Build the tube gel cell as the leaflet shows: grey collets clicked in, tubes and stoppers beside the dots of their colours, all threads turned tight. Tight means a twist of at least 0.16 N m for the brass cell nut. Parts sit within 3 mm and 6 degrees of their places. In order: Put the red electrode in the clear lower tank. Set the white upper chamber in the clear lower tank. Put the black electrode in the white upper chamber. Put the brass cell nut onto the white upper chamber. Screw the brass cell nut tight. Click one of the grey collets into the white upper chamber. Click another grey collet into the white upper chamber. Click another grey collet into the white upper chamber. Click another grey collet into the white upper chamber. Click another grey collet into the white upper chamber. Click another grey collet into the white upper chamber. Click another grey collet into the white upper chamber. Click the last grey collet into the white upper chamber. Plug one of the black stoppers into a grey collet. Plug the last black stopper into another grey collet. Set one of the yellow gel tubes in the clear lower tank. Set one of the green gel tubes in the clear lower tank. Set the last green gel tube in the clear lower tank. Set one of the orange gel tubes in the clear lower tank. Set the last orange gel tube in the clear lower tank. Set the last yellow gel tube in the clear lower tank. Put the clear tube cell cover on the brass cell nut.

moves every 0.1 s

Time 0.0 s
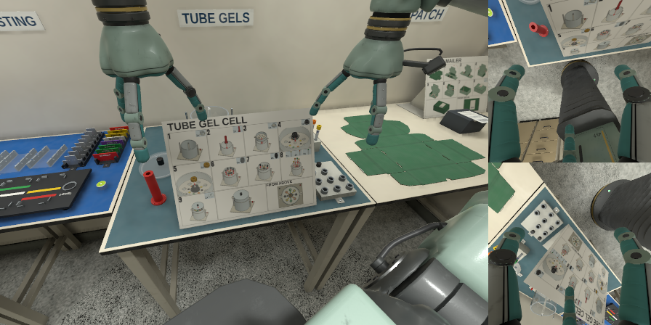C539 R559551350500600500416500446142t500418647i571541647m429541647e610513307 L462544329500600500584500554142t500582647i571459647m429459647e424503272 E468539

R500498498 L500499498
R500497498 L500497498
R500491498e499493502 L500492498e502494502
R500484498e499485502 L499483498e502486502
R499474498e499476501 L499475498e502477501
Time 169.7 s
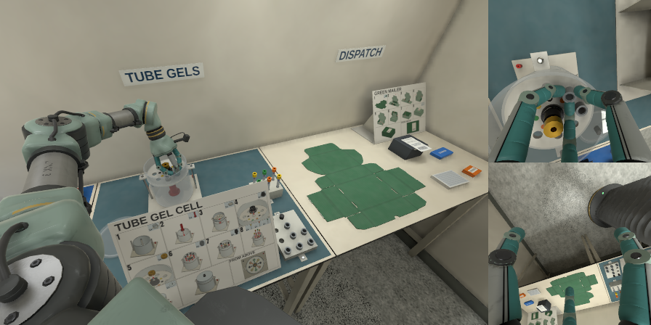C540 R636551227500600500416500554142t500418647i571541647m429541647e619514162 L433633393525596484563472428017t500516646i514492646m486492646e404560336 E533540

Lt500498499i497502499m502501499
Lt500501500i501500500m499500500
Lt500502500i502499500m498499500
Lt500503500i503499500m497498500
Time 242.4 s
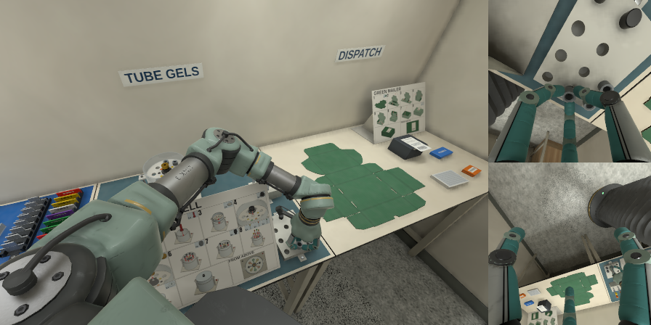C540 R635552227500600500416500554142t500418647i571541647m429541647e618514162 L546661336500600500507500600017t500515646i515491646m485491647e483574347 E533540

L489471516501498500500
L482468531501496501500
L474469543501493502500
L470470552501492502500e474475509
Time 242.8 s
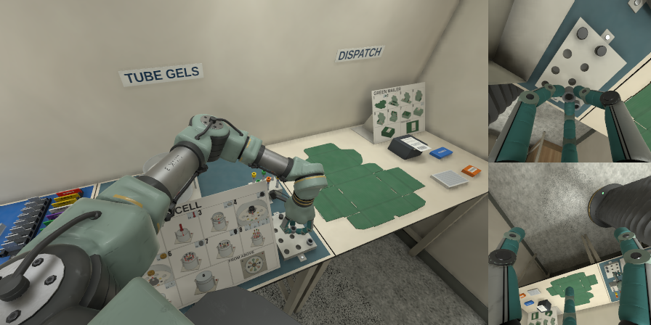C540 R635552227500600500416500554142t500418647i571541647m429541647e618514162 L541652345499600501503499600017t500515646i515491646m485491647e476566350 E533540

L468472554502492502500e475475507
L466474555502492503500
L465474554502491503500
L463475554503491503500
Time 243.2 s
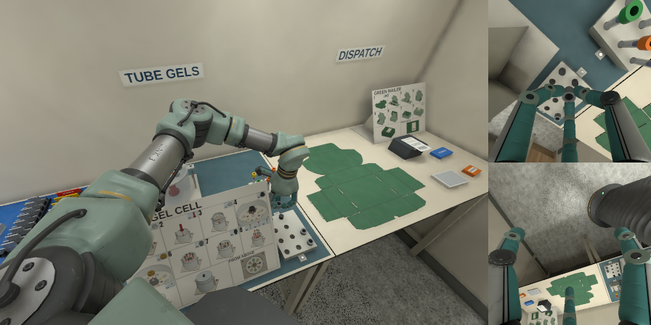C540 R636552227500600500416500554142t500418647i571541647m429541647e618514162 L528642366495600503492497600017t500515646i515491646m485491647e467558352 E533540

L461475552503491502500
L459474550503491502500
L456473547503491502500
L453473544503491503500
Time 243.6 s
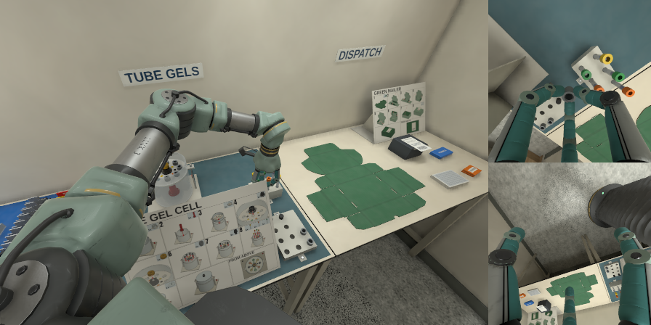C540 R636552227500600500416500554142t500418647i571541647m429541647e618514162 L515634383492600505482493598017t500515646i515491646m485491647e459553353 E533540

L451472542503491503500
L449472538503490503500
L447472535503490503500
L445472531503490502500
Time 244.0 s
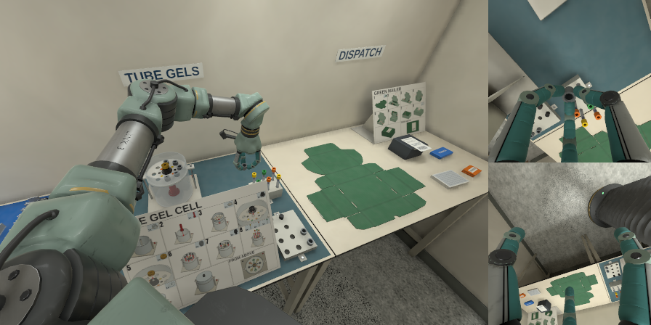C540 R636552227500600500416500554142t500418647i571541647m429541647e618514162 L497624396488599507471489595017t500515646i515491646m485491647e450548352 E533540

L442471528504490502500
L441472523504490502500
L439472519504490503500
L438472515503491503500
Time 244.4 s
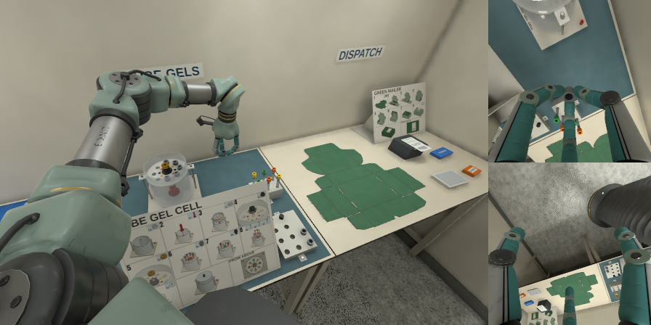C540 R636552227500600500416500554142t500418647i571541647m429541647e619514162 L477615404485598510460485590017t500515646i515491646m485491647e438543350 E533540

L437472512503491502500
L436473508503491502500
L436474504504491502500
L435474501504491502500
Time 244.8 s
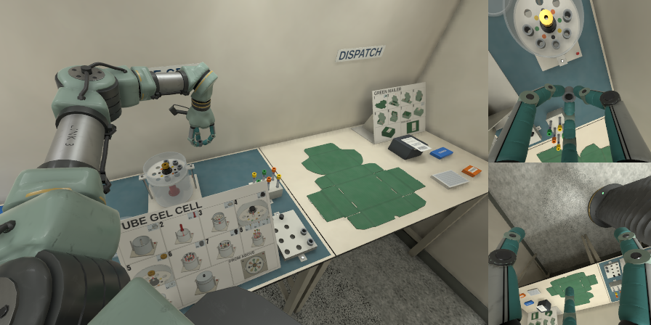C540 R636552227500600500416500554142t500418647i571541647m429541647e619514162 L455606407482598512451480585017t500515646i515491646m485491647e425539345 E533540

L435475498504491502500
L435476495503491502500
L435480493503492502500
L434489492503492502500
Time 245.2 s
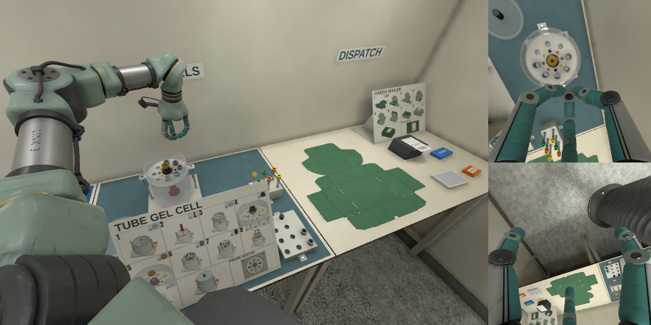C540 R636552227500600500416500554142t500418647i571541647m429541647e619514162 L433599406479597514443476579017t500515646i515491646m485491647e411537338 E533540

L435503491504492502500
L444523492503493502500
L457540494503494501500
L472549496
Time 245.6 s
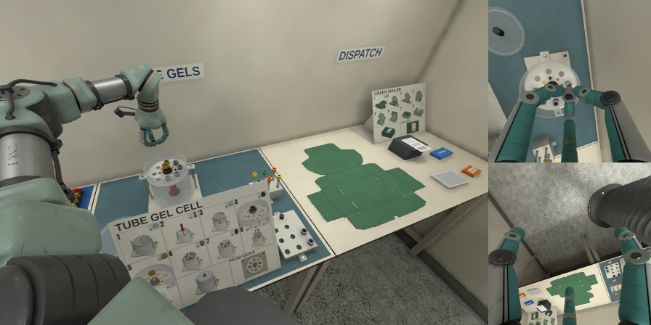C540 R636551227500600500416500554142t500418647i571541647m429541647e619514162 L415607404476596516437472573017t500515646i515491646m485491647e400543332 E533540

L485547497
L494536498
L498523498
L500511498t500495498i492504496m508505495
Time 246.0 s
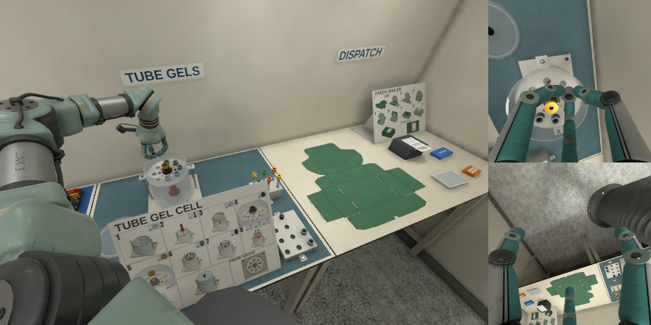C540 R636551227500600500416500554142t500418647i571541647m429541647e619514162 L412620403475596516437472572017t500515646i515491646m485491647e398549331 E533540

L500504498
hold
hold
hold
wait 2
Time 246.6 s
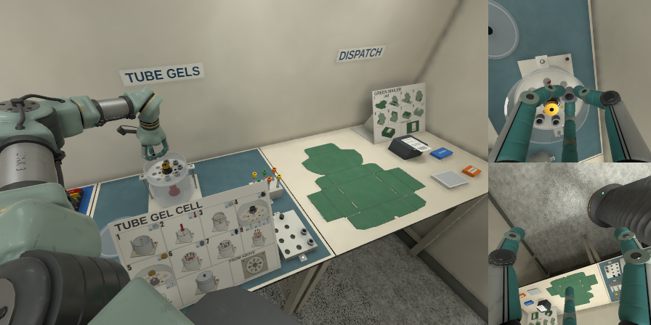C540 R636552227500600500416500554142t500418647i571541647m429541647e619514162 L412621404476596516437472572017t500516647i515491646m485492646e398549331 E533540

L500498498
L501497498
hold
hold
hold
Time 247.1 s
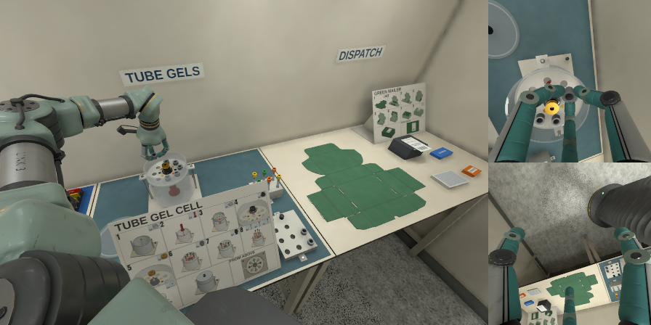C540 R636552227500600500416500554142t500418647i571541647m429541647e619514162 L413620403476596516437472572017t500516647i515491646m485492646e398549331 E533540

L500504498
L499510498
L499519498500499500500i493505497m508504497
L499523499
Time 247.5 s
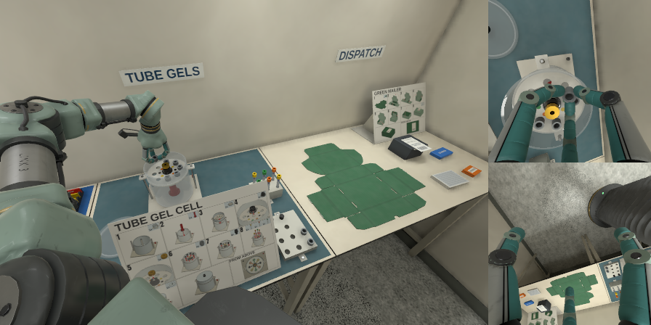C540 R636552227500600500416500554142t500418647i571541647m429541647e619514162 L412625403475596516436472572017t500516647i515491646m485492646e398550332 E533540

L499523498
L500517498
L500512498
L501507498
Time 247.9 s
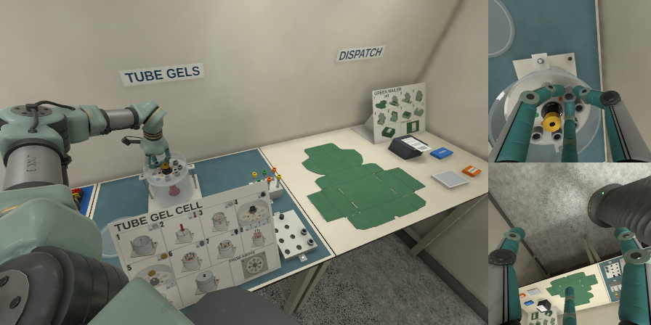C540 R636551227500600500416500554142t500418647i571541647m429541647e619514162 L412631403475596516436472572017t500516647i515492646m485492646e400552332 E533540

L501505497
L502502497
L502502498
L500502499
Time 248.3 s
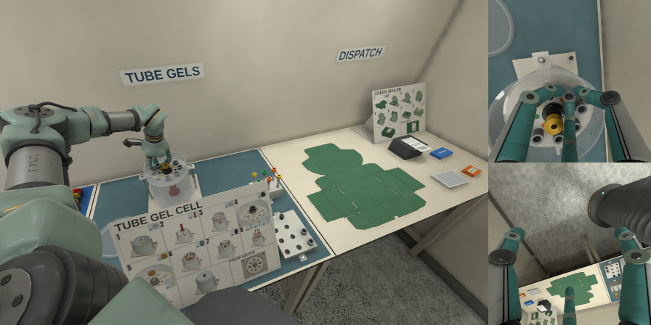C540 R636552227500600500416500554142t500418647i571541647m429541647e619514162 L413633403475596516436472572017t500516647i515492646m485492646e400553333 E533540

hold
hold
hold
Lt500496498i494503497m506503497
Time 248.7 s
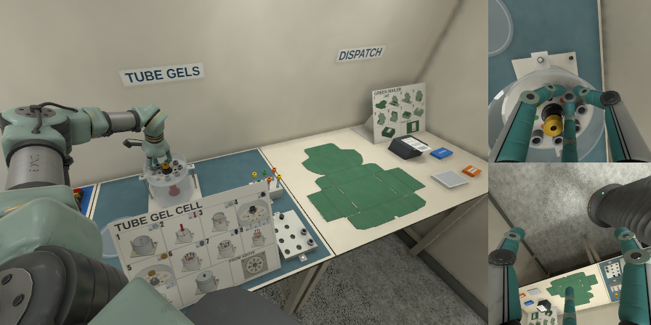C540 R636552227500600500416500554142t500418647i571541647m429541647e619514162 L413633403475596516436472572017t500516647i515492646m485492646e400553333 E533540

Lt500498499i498501499m502501499
Lt500501500i501500500m499500500
Lt500502500i502499500m498499500
Lt500503500i503498500m497498500
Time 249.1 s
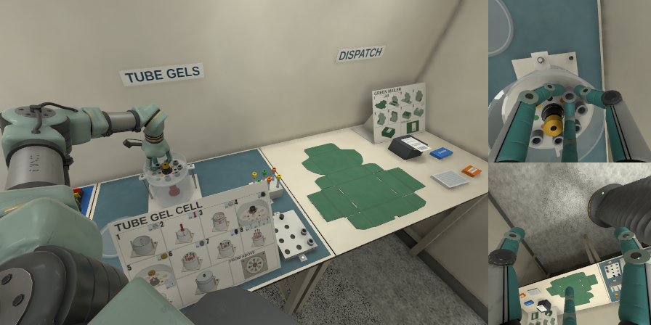C540 R636552227500600500416500554142t500418647i571541647m429541647e619514162 L413633403475596516436472572021t500518647i517491647m484491646e400553333 E533540

Lt500504500i504498500m496498500
Lt500504500i502498500m498499500
Lt500503500i501499500m499499500
hold
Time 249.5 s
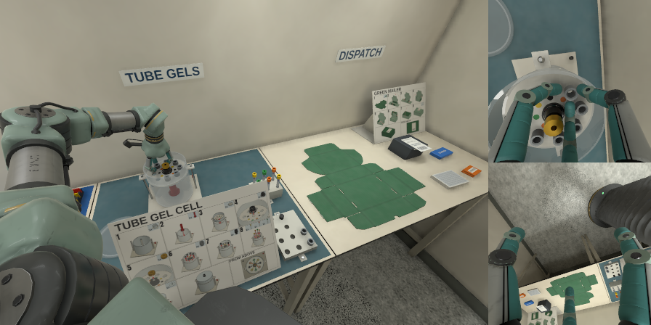C540 R636552227500600500416500554142t500418647i571541647m429541647e619514162 L413633403475596516436472572027t500521647i519489647m482490646e400553333 E533540

Lt500502500
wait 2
Lt500502500
hold
L499498499
L499497499t500502500
L499495499
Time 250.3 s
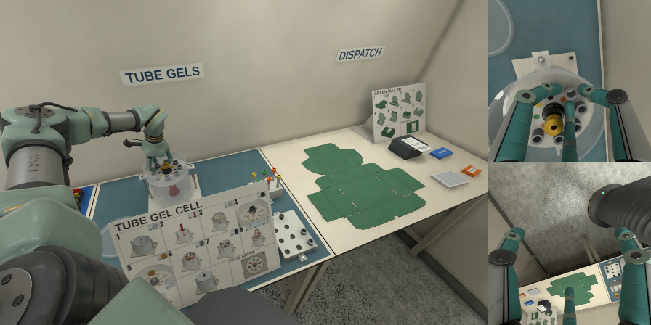C540 R636552227500600500416500554142t500418647i571541647m429541647e619514162 L413633403475596516436472572028t500523646i519489647m482489646e400553333 E533540

L500491499
L500489499
L500490499t500501501
Lt500500501
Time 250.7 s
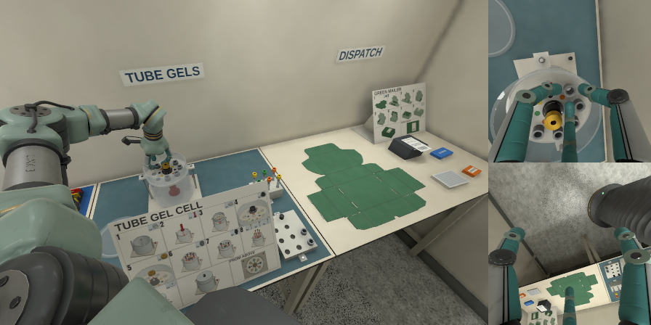C540 R636552227500600500416500554142t500418647i571541647m429541647e619514162 L413630403475596516436472572029t500524647i519489647m482489646e399552332 E533540

Lt500499500
hold
Lt500499500
Lt500496500i496502500m503502500
L500498499499500500500t500495500m504502500
L500497499498500499500t500495500i496502500
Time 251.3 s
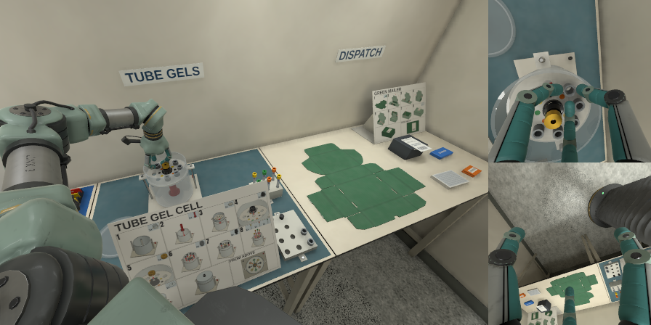C540 R636552227500600500416500554142t500418647i571541647m429541647e619514162 L413630403475596516436472572023t500520647i517490647m483490646e399552332 E533540

L500497499498500498500t500495500i495503500m504502500
L500497499498500497500t500495500m504502500
L499496499497500497500t500495500i495503500m504502500
L499496499497500497500t500495500i495503500m504502500
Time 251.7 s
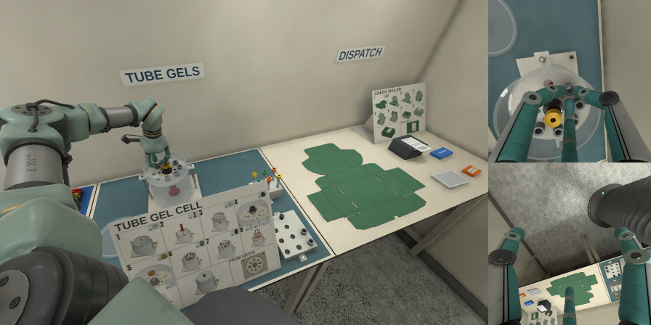C540 R636552227500600500416500554142t500418647i571541647m429541647e619514162 L413629403478597513435476572012t500514647i512493647m488493646e400552333 E533540

L499496499497500497500t500495500i495503500m504502500
L499496499497500497500t500495500i495503500m504503500
L499498499497500497500t500495500i495503500m504503500
L499500500498500497500t500495500i496503500m504503500
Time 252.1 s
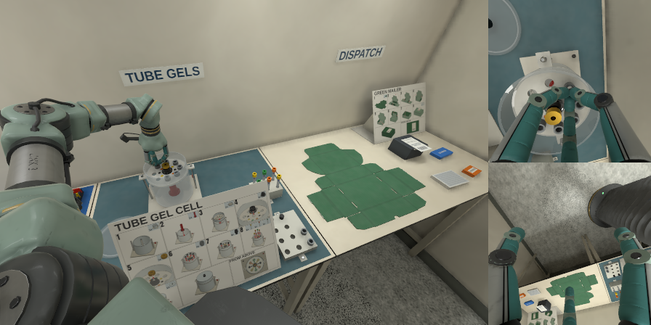C540 R636552227500600500416500554142t500418647i571541647m429541647e619514162 L413629403482598509435481573001t500508647i507496647m492495647e401552333 E533540

L499506500498500497500m505503500
L499511500498500496500t500495497i493504496m506503497
L499514499t500494497m506503497
L498515498i493504496m505503497
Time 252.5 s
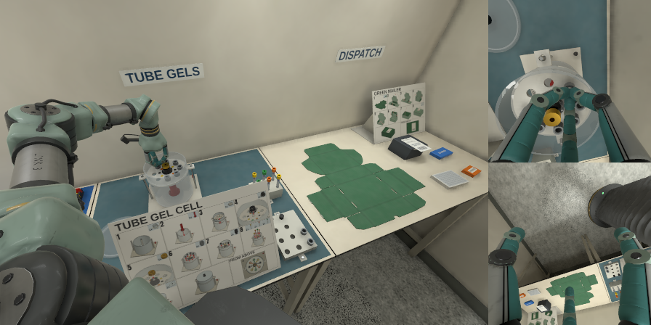C540 R636552227500600500416500554142t500418647i571541647m429541647e619514162 L413631404486599507434485574000t500508647i506498647m494497647e402553335 E533540

L497514498t500488494i487506492m511506493
Lt500477486i473514479m524514481
L497513499t500467476i463519464m534519467
Lt500467475i462519463m535519466
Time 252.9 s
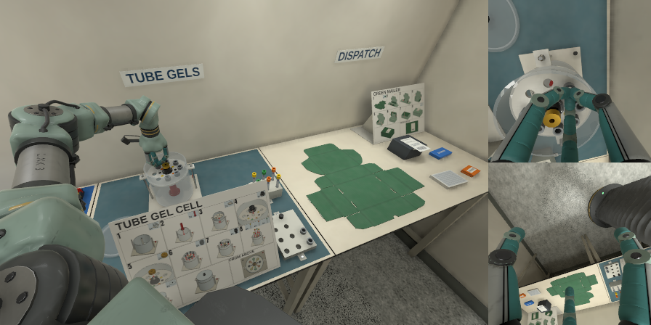C540 R636552228499600500416499554142t500418647i571541647m429541647e619514164 L412631405486599508434485574000t500507647i506499646m496498645e402553336 E533540

Lt500468476
L498511497
L498505497
L498497497
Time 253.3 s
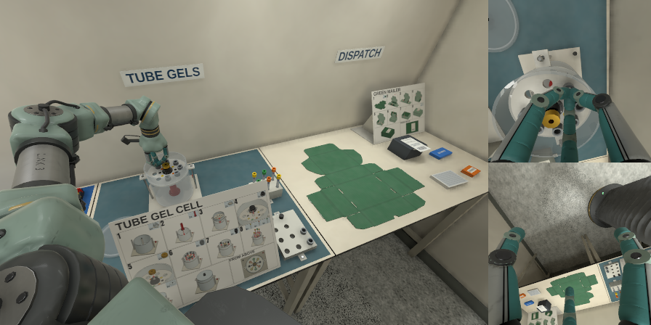C540 R636552228500600500416500554142t500418647i571541647m429541647e619514164 L412631405486599508434484574000t500506646i506499646m496497645e402553336 E533540

L498484497
L499471498t500469477i463520464m533519467
L506463498500499500500t500479485i473514476m524514479
L517466497t500499496i494502493m503503495
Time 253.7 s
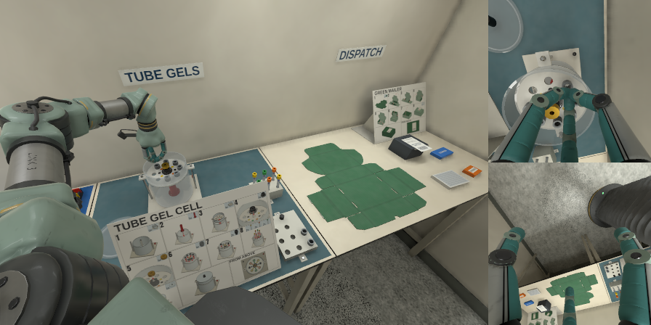C540 R636551227500600500416500554142t500418647i571541647m429541647e619514161 L413624403486599506434486574000t500506646i506498647m496497645e401551333 E533540

L534475497500498499500t500514500i511492499m487493501
L550484499t500515501i513491501m486492502
L561492500499498498500
L566497500499497498500
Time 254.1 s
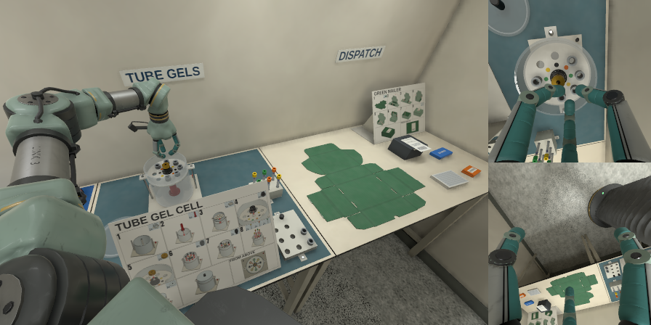C540 R636552227500600500416500554142t500418647i571541647m429541647e619514162 L427618404487599506432487572023t500520647i516491646m484491646e406548337 E533540

L566499498t500501500
L566499496500497498500
L566499493500497498500
L566499491500497497500
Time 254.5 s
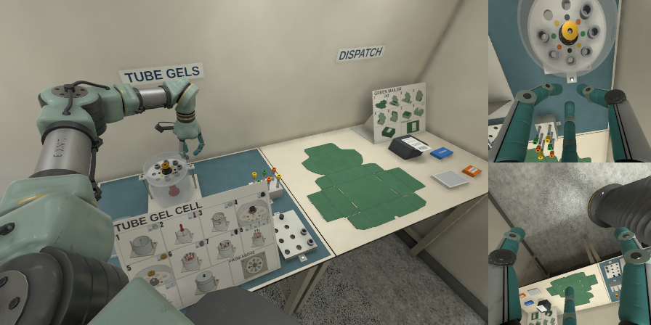C540 R636552227500600500416500554142t500418647i571541647m429541647e619514162 L450618403489599505429488570027t500522647i519489647m481489647e416547343 E533540

L566500488499497498500
L565500487499497498500
L564500485499497498500e540497513
L563500482500497497500
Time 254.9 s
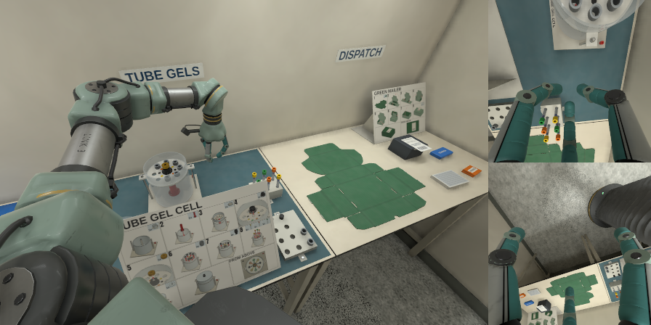C540 R636552227500600500416500554142t500418647i571541647m429541647e619514162 L473618399491599504427490567027t500522647i519489647m481489647e429546348 E533540

L562500479500497497500
L562500476500497497500
L561500474499497498500
L560500471499497498500
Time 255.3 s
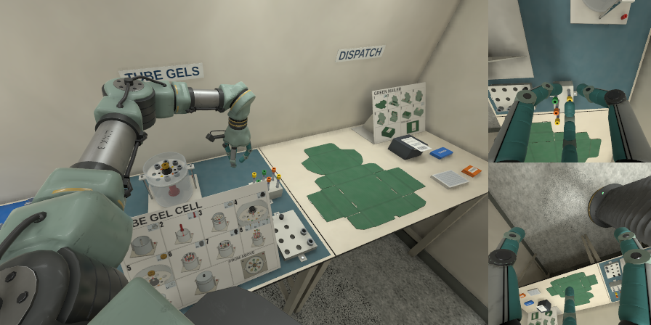C540 R636552227500600500416500554142t500418647i571541647m429541647e619514162 L494619392493600503424493565027t500522647i519489647m481489647e441546351 E533540

L558500469499497498500
L557500467
L555500464499498498500
L554499462499497497500
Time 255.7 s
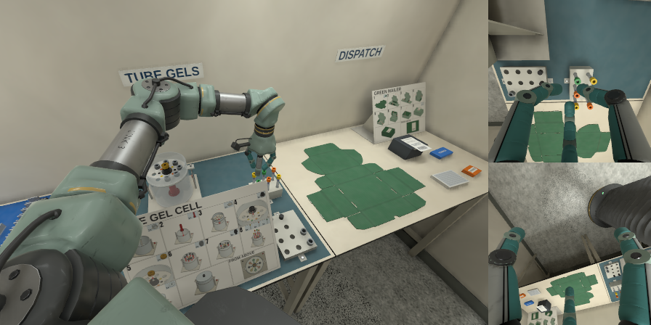C540 R636552227500600500416500554142t500418647i571541647m429541647e618514162 L515619381495600502422494563027t500522647i519489647m481489647e454547352 E533540

L552500460499497497500
L551500458499497497500
L549502457499497498500
L547504456499497498500
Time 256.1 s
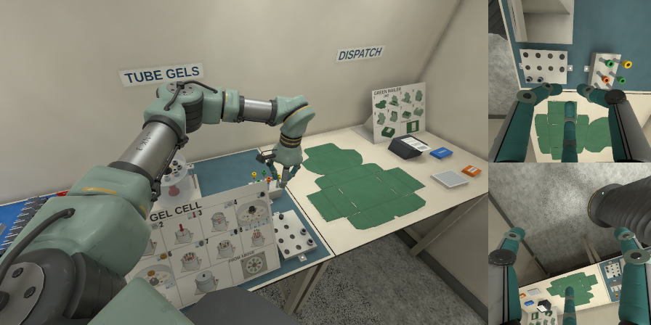C540 R636552227500600500416500554142t500418647i571541647m429541647e618514162 L533620368497600501420497560027t500522647i519489647m481489647e466548352 E533540

L544514457
L541524460500498498500
L534538466500498498500
L526549474
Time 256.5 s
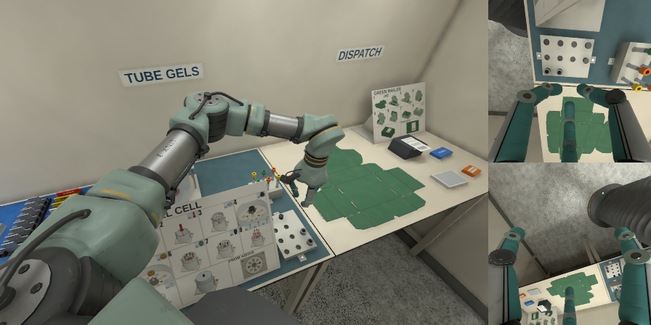C540 R635552227500600500416500554142t500418647i571541647m429541647e618514162 L548627354499600501418499557027t500522647i519489647m481489647e479554350 E533540

L516557482
L509560489499499499500
L504556494
L500548498500500499500e509532492
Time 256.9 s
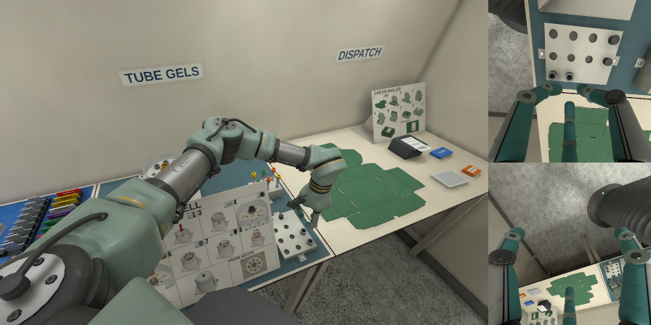C540 R635552227500600500416500554142t500418647i571541647m429541647e618514162 L553647349499600499417500556027t500522647i519489647m481489647e485568347 E533540

L499535499e507520494
L498522499e505512496
L499511499e504508497
hold
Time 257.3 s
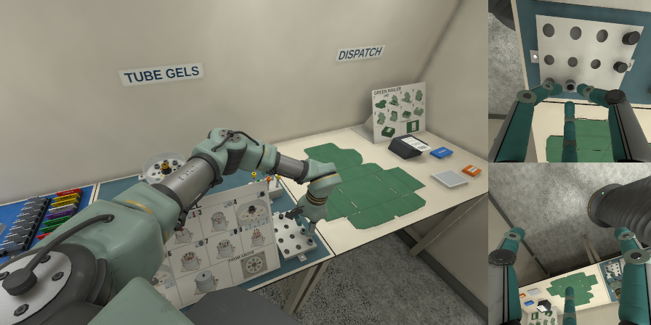C540 R635552227500600500416500554142t500418647i571541647m429541647e618514162 L553657349500600500417500556027t500522647i519489647m481489647e487573346 E533540

hold
hold
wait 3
L497498500
hold
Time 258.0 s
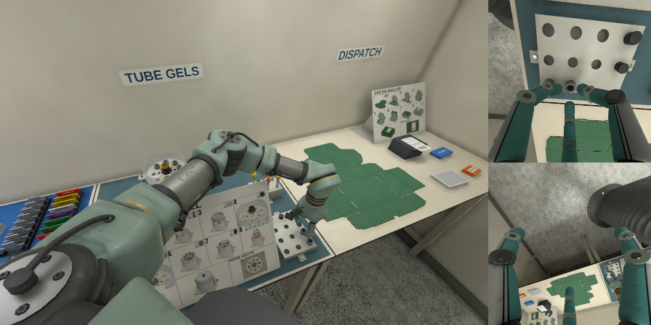C540 R635552227500600500416500554142t500418647i571541647m429541647e618514162 L553657349500600500417500556027t500522647i519489647m481489647e487574346 E533540

hold
L498499500
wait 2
L498505500
L498512500
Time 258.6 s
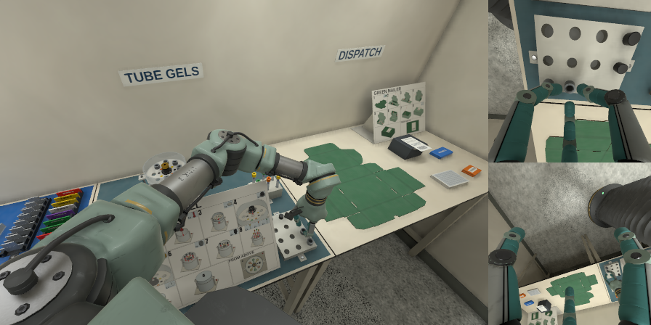C540 R635552227500600500416500554142t500418647i571541647m429541647e618514162 L553658349500600500417500556027t500522647i519489647m481489647e486574346 E533540

L498516500
L499515500
L499510499
hold
